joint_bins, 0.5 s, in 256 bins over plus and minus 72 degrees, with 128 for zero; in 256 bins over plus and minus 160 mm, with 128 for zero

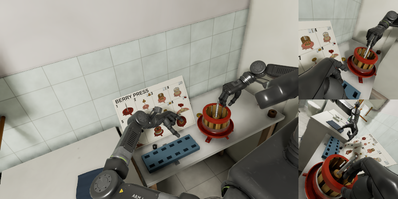R joints 69 78 -75 96 130 -57 -66, 432 -329 166, 7 21 -97, 37 90 22, 18, tips 15 30 124, 24 62 125, 7 63 125, -10 42 56, -22 41 51. L joints 70 30 -75 83 118 -52 3, 456 -31 173, -55 -50 -67, -67 74 0, 59, tips 15 3 124, 15 -97 126, 7 -44 74, -10 -40 66, -21 -39 60. Torso joints 314. Base. Camera -66 387 883, 69 -37 -62, -54 -83 -10

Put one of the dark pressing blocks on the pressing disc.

137 106 127 99 113 132 163 154 128 116 128 128 141 128 128 141 128 128 127 134 128 126 133 128 128 128 128 128 128 128 156 128 128 128 128 128 128 128 128 128 128 128 128 128 128 128 128 128 128 128
